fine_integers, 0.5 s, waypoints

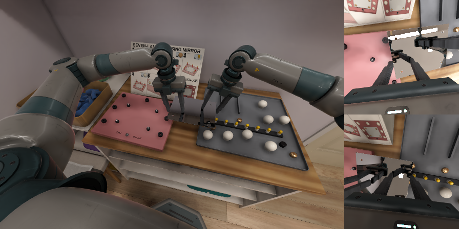R 607 26 101, -2 19 -98, 12 -97 -19, 61. L 539 182 99, 2 -20 -98, 12 -97 20, 61. Base. Head 22 49. Camera 129 31 567, 60 25 -76, 38 -93 0
60719,2605,10067,-29452,-1822,117,6108,53902,18192,9925,29366,1852,182,6137,0,0,0,3889,8564

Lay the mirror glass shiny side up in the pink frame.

55614,15903,10218,-29305,-1777,167,5957,49126,30909,10055,29329,1770,160,5985,20,18,6,3889,8564
